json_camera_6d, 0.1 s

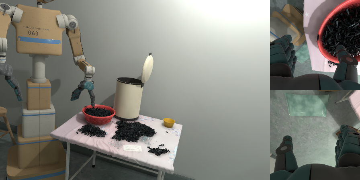R -720 25 1140, -14 95 27, 87 -1 49, 156, tips 0 -96 181, 43 93 184, 14 93 184, -14 93 184, -43 93 184. L -437 88 1821, -24 94 25, 93 29 -22, 149, tips 0 89 181, 43 -86 184, 14 -86 184, -14 -86 184, -43 -86 184. Camera 1472, 13 -95 -27
{"right": {"position": [-0.720, 0.025, 1.140], "rotation": [-0.466, -0.303, 0.831, 0.874, -0.014, 0.485], "gripper": 0.156, "thumb": [0.000, -0.096, 0.181], "index": [0.043, 0.093, 0.184], "middle": [0.014, 0.093, 0.184], "ring": [-0.014, 0.093, 0.184], "little": [-0.043, 0.093, 0.184]}, "left": {"position": [-0.437, 0.088, 1.821], "rotation": [0.280, -0.181, 0.943, 0.930, 0.294, -0.220], "gripper": 0.149, "thumb": [0.000, 0.089, 0.181], "index": [0.043, -0.086, 0.184], "middle": [0.014, -0.086, 0.184], "ring": [-0.014, -0.086, 0.184], "little": [-0.043, -0.086, 0.184]}}

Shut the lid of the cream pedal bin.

{"right": {"position": [-0.720, 0.025, 1.140], "rotation": [-0.466, -0.304, 0.831, 0.874, -0.013, 0.485], "gripper": 0.156, "thumb": [0.000, -0.096, 0.181], "index": [0.043, 0.093, 0.184], "middle": [0.014, 0.093, 0.184], "ring": [-0.014, 0.093, 0.184], "little": [-0.043, 0.093, 0.184]}, "left": {"position": [-0.434, 0.096, 1.833], "rotation": [0.309, -0.192, 0.932, 0.931, 0.260, -0.255], "gripper": 0.131, "thumb": [0.000, 0.079, 0.181], "index": [0.043, -0.075, 0.184], "middle": [0.014, -0.075, 0.184], "ring": [-0.014, -0.075, 0.184], "little": [-0.043, -0.075, 0.184]}}
